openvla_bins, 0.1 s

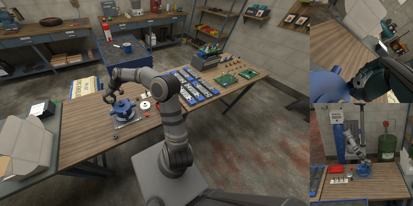R -286 -9 683, 2 62 78, -97 19 -13, 23, tips 13 20 104, 20 56 105, 5 55 105. Base. Camera 659, 0 -63 -78

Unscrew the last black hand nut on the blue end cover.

128 128 128 128 105 100 26 128 124 129 128 131 129 128 130 129 128 128 128
